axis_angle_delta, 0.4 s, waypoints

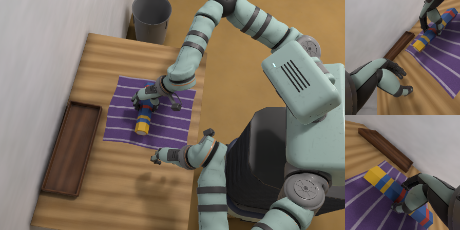R 637 -3 799, 0 17 -99, 100 2 0, 35, tips 13 13 104, 18 62 105, 3 61 105. L 539 172 839, 0 0 -100, -100 0 0, 30, tips 13 -18 104, 18 -60 105, 4 -61 105. Base. Camera 567 430 1762, -2 -40 -91, -98 -15 9

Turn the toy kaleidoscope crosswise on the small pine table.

right position: 0.0 0.1 -1.9; rotation: -0.10 0.18 0.98 0.4; gripper: 2.1; thumb: 0.1 1.1 -0.2; index: 0.0 -0.7 -0.1; middle: 0.0 -0.4 -0.1
left position: 0.0 0.0 0.0; gripper: 3.0; thumb: 0.0 0.0 0.0; index: 0.0 0.0 0.0; middle: 0.0 0.0 0.0
base: 0.0 0.0 0.0
